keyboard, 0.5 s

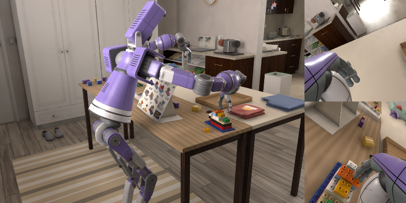R 435 572 1631, 4 99 -11, -40 12 91, 76, tips 15 2 124, 23 93 125, 6 93 126, -10 41 66. L 275 383 2260, 0 100 0, -56 0 -83, 43, tips 15 -17 124, 24 -75 125, 6 -75 125, -10 -40 66. Base. Camera 1498, -1 30 95, 100 3 0

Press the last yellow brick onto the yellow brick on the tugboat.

R> a70 f2 s21 i3 e14 x29 thumb 0 13 0 index 0 -11 0 middle 0 -10 0
